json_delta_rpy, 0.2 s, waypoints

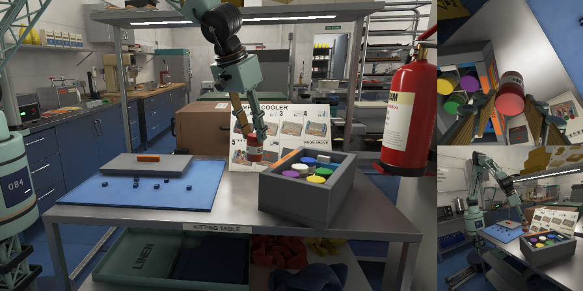R 990 22 1088, 26 29 -92, -72 69 2, 53. Base. Camera 988 -861 1302, -12 95 -28, 99 12 -2

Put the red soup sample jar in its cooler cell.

{"arm": {"position": {"x": 53.9, "y": 14.2, "z": 5.1}, "rotation": {"roll": 0.2, "pitch": -1.6, "yaw": -9.5}, "grip": 0.25}}
